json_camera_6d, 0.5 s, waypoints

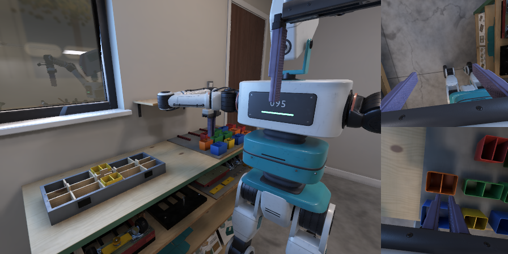R 130 46 1104, 0 96 27, 70 -20 69, 17. L 203 -46 272, 2 96 26, -72 -17 68, 128. Base. Camera 443, -2 -97 -26
{"right": {"position": [0.130, 0.046, 1.104], "rotation": [-0.714, -0.191, 0.674, 0.700, -0.196, 0.687], "gripper": 0.017}, "left": {"position": [0.203, -0.046, 0.272], "rotation": [-0.698, 0.200, -0.688, -0.716, -0.170, 0.677], "gripper": 0.128}, "base": [0.000, 0.000, 0.000]}

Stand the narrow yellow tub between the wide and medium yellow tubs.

{"right": {"position": [0.249, 0.053, 1.129], "rotation": [-0.715, -0.170, 0.678, 0.699, -0.204, 0.685], "gripper": 0.017}, "left": {"position": [0.203, -0.046, 0.272], "rotation": [-0.698, 0.199, -0.688, -0.716, -0.169, 0.677], "gripper": 0.128}, "base": [0.000, 0.000, 0.000]}
